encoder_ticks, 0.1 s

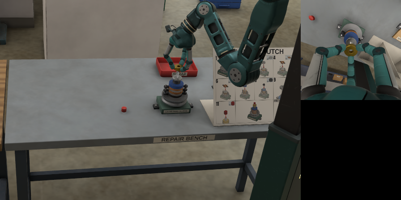R joints 6 2 130 33 -105 141, 389 25 191, 0 0 -100, -65 -76 0, 29, tips 0 -23 152, 20 12 151, -18 11 152. Torso joints 825. Base. Camera -626 1405 1087, 54 -66 -53, -73 -68 9
2120,2075,3532,2429,856,3653,29,0,-23,152,20,12,151,-18,11,152,825,0,0,2048

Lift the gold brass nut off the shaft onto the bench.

2109,2073,3552,2392,868,3710,14,0,-1,141,-7,-2,135,8,-4,136,825,0,0,2048
